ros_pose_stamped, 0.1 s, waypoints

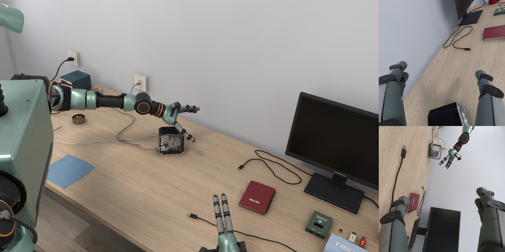R 588 17 146, 15 99 -1, -22 5 97, 126, tips 0 -75 146, 12 74 147, -12 74 147. L 603 530 152, 89 -3 -45, -24 -87 -42, 126, tips 0 75 145, 12 -74 147, -12 -74 147. Camera 318 -655 915, 19 82 -54, 98 -19 5
right_pose: {position: {x: 0.5884, y: 0.0170, z: 0.1464}, orientation: {x: -0.029, y: 0.711, z: 0.690, w: 0.132}}
right_gripper: {position: 0.1261}
right_thumb: {thumb_x: 0.0000, thumb_y: -0.0749, thumb_z: 0.1456}
right_index: {index_x: 0.0115, index_y: 0.0737, index_z: 0.1467}
right_middle: {middle_x: -0.0115, middle_y: 0.0737, middle_z: 0.1467}
left_pose: {position: {x: 0.6031, y: 0.5299, z: 0.1520}, orientation: {x: -0.823, y: 0.221, z: -0.510, w: 0.119}}
left_gripper: {position: 0.1261}
left_thumb: {thumb_x: 0.0000, thumb_y: 0.0751, thumb_z: 0.1454}
left_index: {index_x: 0.0115, index_y: -0.0741, index_z: 0.1465}
left_middle: {middle_x: -0.0115, middle_y: -0.0740, middle_z: 0.1466}

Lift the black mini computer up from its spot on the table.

right_pose: {position: {x: 0.5884, y: 0.0175, z: 0.1465}, orientation: {x: -0.029, y: 0.711, z: 0.690, w: 0.132}}
right_index: {index_x: 0.0115, index_y: 0.0736, index_z: 0.1468}
right_middle: {middle_x: -0.0115, middle_y: 0.0736, middle_z: 0.1468}
left_pose: {position: {x: 0.5917, y: 0.5408, z: 0.1349}, orientation: {x: -0.886, y: 0.180, z: -0.421, w: 0.076}}
left_middle: {middle_x: -0.0115, middle_y: -0.0741, middle_z: 0.1465}
